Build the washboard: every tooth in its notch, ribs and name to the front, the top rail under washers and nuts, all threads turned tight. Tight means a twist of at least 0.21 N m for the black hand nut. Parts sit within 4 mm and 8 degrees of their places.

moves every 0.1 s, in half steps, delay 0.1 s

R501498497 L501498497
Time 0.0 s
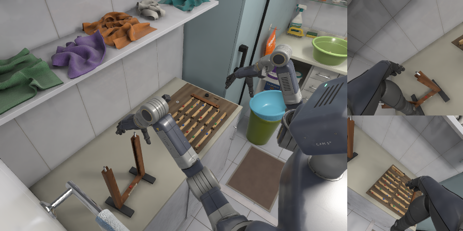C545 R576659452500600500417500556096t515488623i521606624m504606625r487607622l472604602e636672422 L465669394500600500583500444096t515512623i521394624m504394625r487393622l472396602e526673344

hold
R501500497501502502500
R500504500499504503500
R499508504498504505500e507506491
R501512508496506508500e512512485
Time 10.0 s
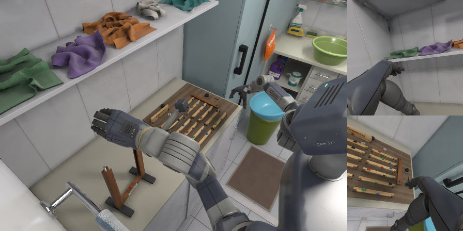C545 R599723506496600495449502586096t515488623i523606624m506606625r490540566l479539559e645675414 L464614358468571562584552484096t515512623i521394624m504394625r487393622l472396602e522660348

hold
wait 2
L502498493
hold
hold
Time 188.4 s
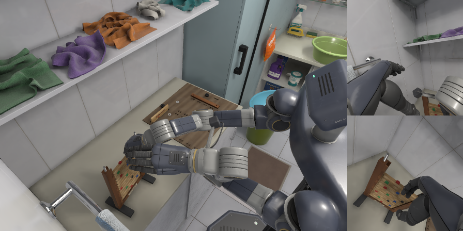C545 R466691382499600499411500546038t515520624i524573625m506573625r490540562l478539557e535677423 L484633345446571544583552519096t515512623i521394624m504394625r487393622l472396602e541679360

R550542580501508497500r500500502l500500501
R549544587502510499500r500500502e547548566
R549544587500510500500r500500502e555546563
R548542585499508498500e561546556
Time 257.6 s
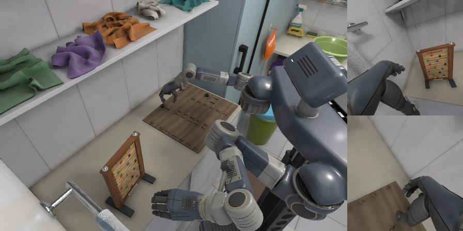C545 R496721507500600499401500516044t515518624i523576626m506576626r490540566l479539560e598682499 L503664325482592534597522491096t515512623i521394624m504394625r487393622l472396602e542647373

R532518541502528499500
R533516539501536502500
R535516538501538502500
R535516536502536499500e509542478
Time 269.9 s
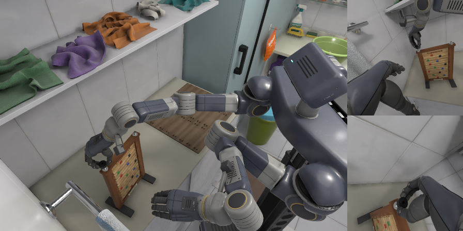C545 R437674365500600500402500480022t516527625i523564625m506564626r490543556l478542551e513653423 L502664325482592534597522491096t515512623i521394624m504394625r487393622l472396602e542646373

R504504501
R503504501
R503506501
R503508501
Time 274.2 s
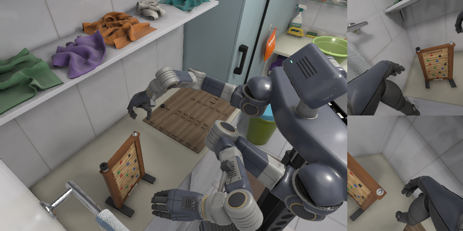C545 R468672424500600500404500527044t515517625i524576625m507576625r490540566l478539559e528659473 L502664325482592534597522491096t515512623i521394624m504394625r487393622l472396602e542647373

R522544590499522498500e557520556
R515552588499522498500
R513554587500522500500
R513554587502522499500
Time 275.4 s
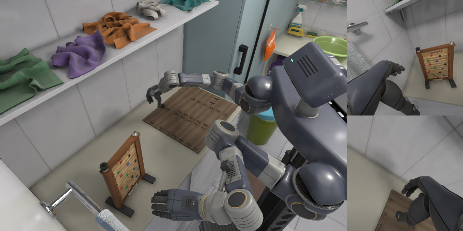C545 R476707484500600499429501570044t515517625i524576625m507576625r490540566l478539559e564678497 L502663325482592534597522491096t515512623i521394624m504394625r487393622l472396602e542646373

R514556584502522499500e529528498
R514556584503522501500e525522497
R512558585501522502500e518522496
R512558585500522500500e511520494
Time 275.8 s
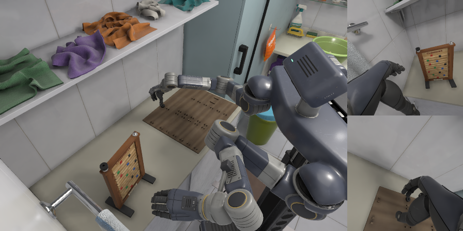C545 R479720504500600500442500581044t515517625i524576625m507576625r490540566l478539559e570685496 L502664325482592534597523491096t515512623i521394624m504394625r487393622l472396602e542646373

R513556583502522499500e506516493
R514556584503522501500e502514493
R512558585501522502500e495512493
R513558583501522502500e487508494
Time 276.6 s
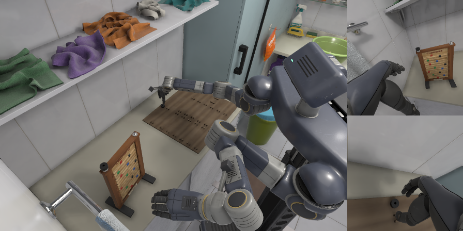C545 R484748539501600499470501596044t515517625i524576625m507576625r490540566l478539559e568691493 L502664325482592534597522491096t515512623i521394624m504394625r487393622l472396602e542646373

R502530506
hold
R501496497
hold
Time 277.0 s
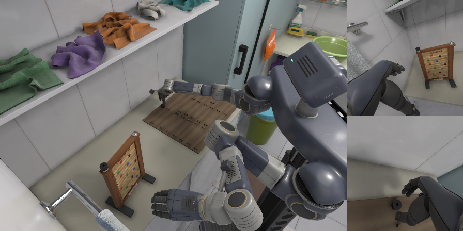C545 R483754541500600500471500596044t515517625i524576625m507576625r490540566l478539559e567693491 L502664325482592534597522491096t515512623i521394624m504394625r487393622l472396602e542646373

hold
hold
hold
R501496497
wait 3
R501512497t500506500i500496500m500495500
R501526497
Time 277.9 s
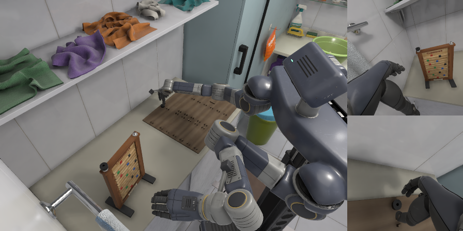C545 R483753541500600500471500596044t515517625i524576625m507576625r490540566l478539559e566693491 L502664325482592534597522491096t515512623i521394624m504394625r487393622l472396602e542646373

R503530497t500506500i500496500m500495500
R504526499t500505500i500496501m500495500
R504520499t500505500i500496500m500495500
R501512497t500505500i500495500m500495500e491498499
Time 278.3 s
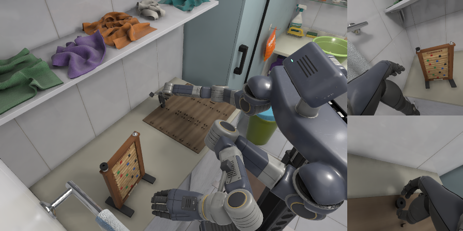C545 R483760541500600500471501596032t515524625i524571625m507570625r490540566l478539559e565695489 L502664325482592534597522491096t515512623i521394624m504394625r487393622l472396602e542646373

R501506497t500506500i500494500m500495500
Rt500501500m500499500
Rt500502500i500499500m500499500
Rt500508498i499498499m499496499l501500500
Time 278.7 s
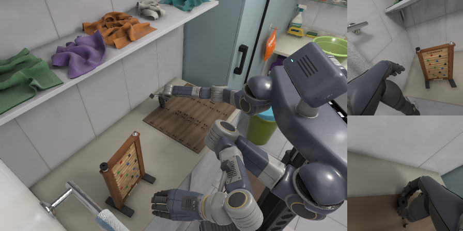C545 R483762541500600500471500596024t515527625i524566626m507566626r490540566l478539559e565695489 L502664325482592534597522491096t515512623i521394624m504394625r487393622l472396602e542646373

Rt501513496i499496498m499494497r500500497l501500498
Rm500494498
Rt501512497i500494499m500494498r500500497l501500497
Rr500500497
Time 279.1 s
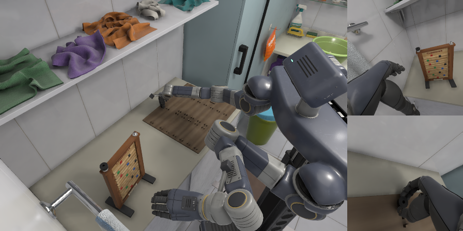C545 R483762541500600500471500596022t515528624i523566625m506566625r490540564l479539558e565695489 L502664325482592534597522491096t515512623i521394624m504394625r487393622l472396602e542646373

R502496499i499494499m500493498l501500498
R502490499r500500497l500500498
R502468499t500512497l500500498
R502444499r500501497l500500498
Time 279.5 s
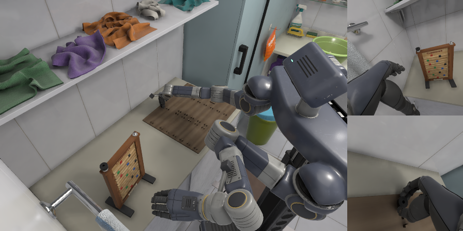C545 R483761541500600500471500596022t515528625i524566626m506566626r490540561l479540555e565695489 L502664325482592534597522491096t515512623i521394624m504394625r487393622l472396602e542646373

R504438499t501513496i499494498l500501498
R503444497500502500500
R503466497r500501498l500501498
hold
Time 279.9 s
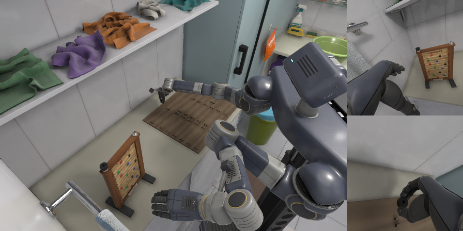C545 R483751541500600500471500596022t515528624i524565625m507566626r490541558l479540553e567692492 L503664325482592534597522491096t515512623i521394624m504394625r487393622l472396602e542646373

R502498499
Rt500513497r499501499l500501499
hold
Lr500502500
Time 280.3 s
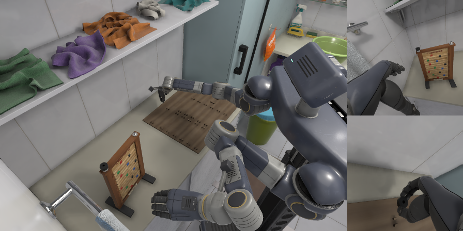C545 R483748541500600500472500596022t515528624i524565625m507566626r490542556l478541551e567691492 L502664325482592534597522491096t515512623i521394624m504394625r487393622l472396602e542646373

Li501500500m501500500r500520501l501508504
Li502500500r501552487l503537506
Li502500500m502500500r502562457l507561486
Lr502542447l506553460
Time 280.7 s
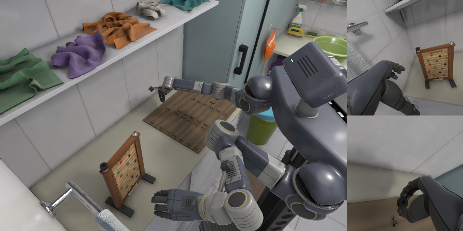C545 R483748541500600500472500596022t515528624i524565625m507566626r490542556l478542551e567691492 L502664325482592534597522491096t515512623i522394624m504394625r488406623l472401605e542646373

Lr502514461l505527456
Lr501501487l501504474
Lr500500498l500500491
Lr500500498 B500500499
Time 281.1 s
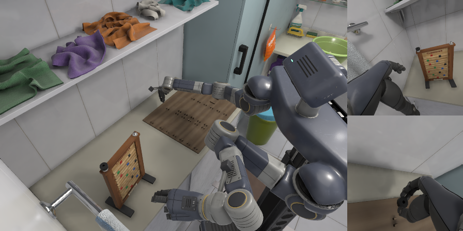C545 R483748541500600500472500596022t515528624i524565625m507566626r490542556l478542551e567691492 L502664325482592534597522491096t515512623i523394624m506394625r490460569l479462565e542646373

Ll500500498 B500500490
Lr500500498l500500498 B500500473
Lr500500498 B500500456
Ll500500498 B500500445
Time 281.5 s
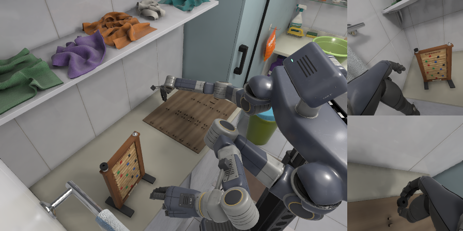C545 R489748545500600500475500597022t515528624i524565625m507566626r490542556l478542551e571691494 L500664329483592534597522487096t515512623i523394624m506394625r490460567l479461562e542646375

B500500442
B500500447
B500500459
Rt502513497m499492497r500501500 B500500476
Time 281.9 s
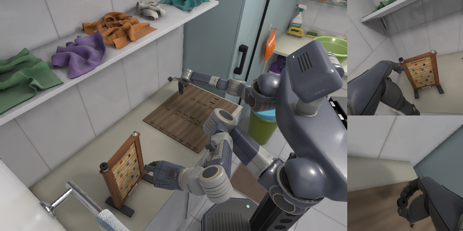C545 R519749565500600500492500600022t515528624i524565625m507566626r490542556l478542551e591691499 L494663349489592537593522471096t515512623i523394624m506394625r490460566l478461560e543646387

hold
hold
hold
hold
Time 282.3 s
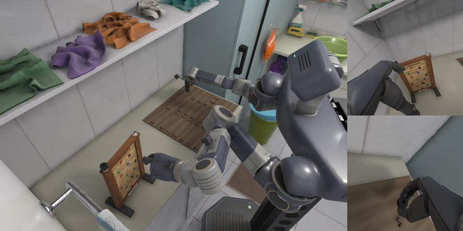C545 R527748568500600500496500600022t516528625i524565625m506565625r490543556l478542551e596691500 L493664354491592537592522467096t515512623i523394624m506394625r490460566l478461560e543646390

Rt500514496
hold
hold
Ri499493498
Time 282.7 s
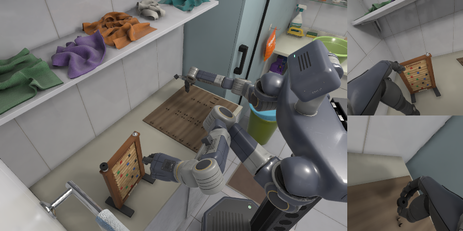C545 R527748568500600500496500600022t515528625i524565625m506565625r490543556l478542551e596691500 L493664354491592537592522467096t515512623i523394624m506394625r490460566l478461560e543646390

hold
Rt500515496m500492497
R502488495 L492500501497496499500t500493501i501511501m500508500e511496507
R502468487 L468502505494486496500t500488501i501515501m500512500e525490516
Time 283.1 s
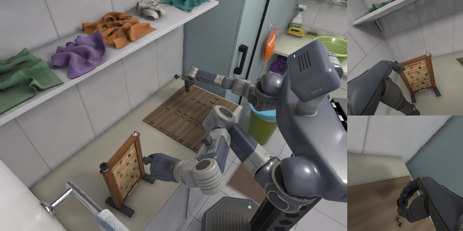C545 R527748568500600500496500600022t515528624i524565625m506565625r490543556l478542551e596691500 L493664354491592537592522467096t515512623i523394624m506394625r490460566l478461560e543646390

R502454470500494500500 L447504511491476493500t500487501i500513500m500512500e533492520
R499458439500480500500 L433506514488470491500t500487500i500511500m500512500e525510516
R500468413500468500500 L426506514488468491500t500487500i500512500m500512500e516526515
R500474400500464500500 L426506514486466492500t500487500i500513500m500512500
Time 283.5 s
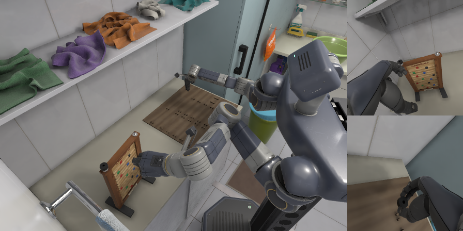C545 R527742563500600500492500600022t515528624i524565625m506565625r490543556l478542551e602691500 L484665356491595531596517478077t515500624i524410625m506406625r490460566l478461560e548646393

R499476394500464500500 L426506514486466492500t500488500i500511500m500512500
R499478392497462499500e542514487 L425506515486466492500t500490500i500505500m500511500
R498478394497462499500e537506491 L423506516488466491500t500497500i500503500m500505500
R498480394500462500500e532506488 L425508515488468491500t500498500m500503500
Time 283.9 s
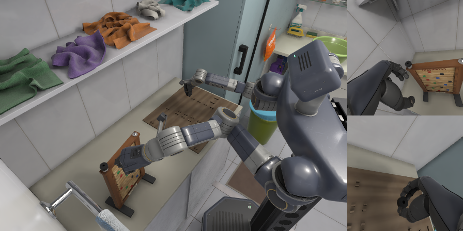C545 R526736542500600501466499594022t515528624i524565625m506565625r490543556l478542551e613696497 L467666359492598519600508501046t515484624i524425625m506421625r490460566l478461560e547652394

R499480392500462500500e526506489 L426508514486468492500i500502500
R499478394497462499500e520504491 L426506514486466492500t500492499i500505499m500505499r500500498l501499498
R498476394497462499500e513500495 L428506513488468491500t500499500i500501500m500501500r500499500l500500499
R496472395498462501500e507496502 L432506512489472493500i500499500r500500501
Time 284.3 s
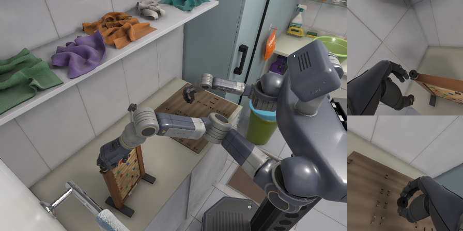C545 R526731516500600500438500578022t515528624i524565625m506565625r490543556l478542551e620697494 L448668363496600506596502529038t515480624i524428625m506427625r490460565l479461560e539654388

R495466398498464501500e498492507 L448504510492478496500t500502500l500500501
R494456402500464500500e486484514 L478502504497488499500t500501500
R493448405500466500500e473478520
R492440409499470498500 L504498499
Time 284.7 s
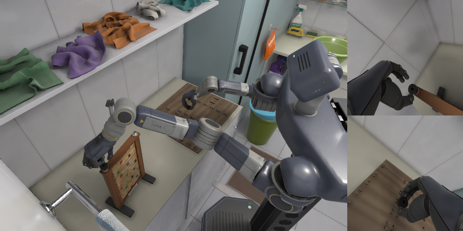C545 R524724494500600500419500558022t515528624i524565625m506565625r490543556l478542551e620695495 L437669365500600500590500544038t515480624i524427625m506427625r490460566l478461560e531652381

R490432414497476499500
R487426417498478501500
R484422423500478500500e421452529
R485416429500480500500e417440528
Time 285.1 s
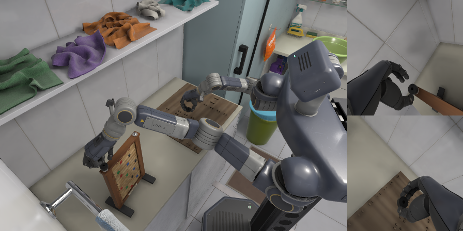C545 R522709475500600500409500541022t515528624i524565625m506565625r490543556l478542551e609689501 L437669365500600500590500544038t515480624i524427625m506427625r490460566l479461560e531652381

R485412431500480500500e414436521
R486412433500478500500e415436512
R484412433498478501500e419432504
R482412434498480501500e430408500
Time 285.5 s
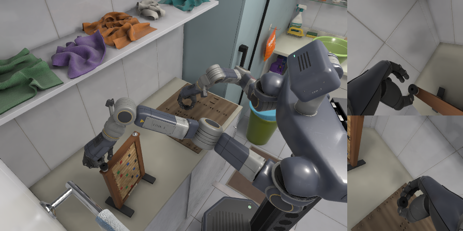C545 R518690460500600501403500525022t515528624i524565625m506565625r490543556l478542551e590675506 L437669365500600500590500544038t515480624i524427625m506427625r490460566l479461560e531652381

R482412434500480500500e433404492
R484412433500478500500e441410485 Le497500497
R480414433499478498500e440420477
R470420430500478500500e427440463
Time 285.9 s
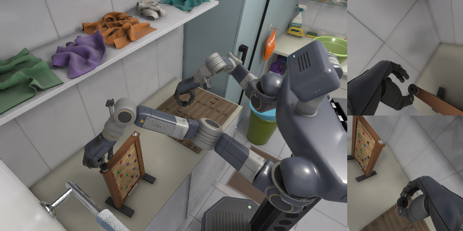C545 R514671446500600501400500509022t515528624i524565625m506565625r490543556l478542551e575655504 L437669365500600500590500544038t515480624i524427625m506427625r490460566l479461560e531653381

R460432432498478501500e424462455
R451448437498478501500
R448466445500476500500
R446480452501470502500
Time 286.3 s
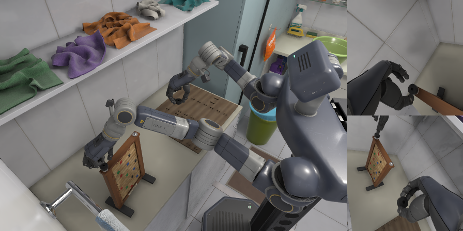C545 R505656431501600500400501492022t515528624i524565625m506565625r490543556l478542551e560644495 L437670365500600500590500544038t515480624i524427625m506427625r490460566l479461560e531653381

R442492457501464502500
R439502463500464500500
R439510467498464501500
R440514469499464503500
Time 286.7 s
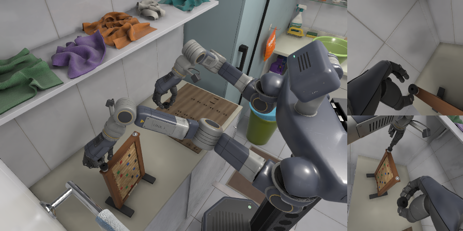C545 R492654422501600501405501467022t515528624i524565625m506565625r490543556l478542551e550644487 L437669365500600500590500544038t515480624i524427625m506427625r490460566l479461560e531653381

R438518471501462502500
R439520473501462502500
R439522473499464503500
R439522473499464503500
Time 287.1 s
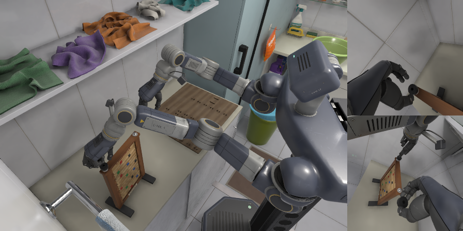C545 R478658416501600500419501442022t515528624i524565625m506565625r490543556l478542551e542649479 L437669365500600500590500544038t515480624i524427625m506427625r490460566l479461560e531653381

R440522475501464502500
R442526474501462502500
R451532477500470500500
R467540485501484502500
